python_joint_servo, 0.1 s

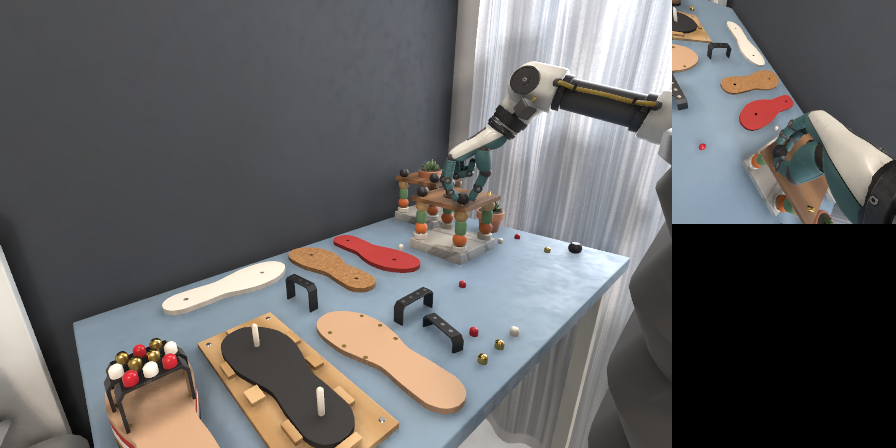R joints 9 37 100 50 -72 -18, 475 -376 150, -1 0 -100, 91 41 -1, 16, tips 15 33 123, 24 65 125, 6 64 124, -10 40 62, -21 39 56. Torso joints 439. Base. Camera 129 296 346, 70 -63 -33, -68 -73 -4
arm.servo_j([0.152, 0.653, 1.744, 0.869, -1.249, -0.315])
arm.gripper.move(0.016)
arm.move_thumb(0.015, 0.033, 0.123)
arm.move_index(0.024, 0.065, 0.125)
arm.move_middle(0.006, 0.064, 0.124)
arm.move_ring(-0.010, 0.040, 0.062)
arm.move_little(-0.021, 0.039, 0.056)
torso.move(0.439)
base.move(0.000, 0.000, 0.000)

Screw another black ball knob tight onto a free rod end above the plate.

arm.servo_j([0.106, 0.518, 1.824, 0.439, -1.257, 0.169])
arm.gripper.move(0.001)
arm.move_thumb(0.019, 0.055, 0.115)
arm.move_index(0.022, 0.052, 0.121)
arm.move_middle(0.006, 0.053, 0.120)
arm.move_ring(-0.010, 0.040, 0.059)
arm.move_little(-0.021, 0.039, 0.053)
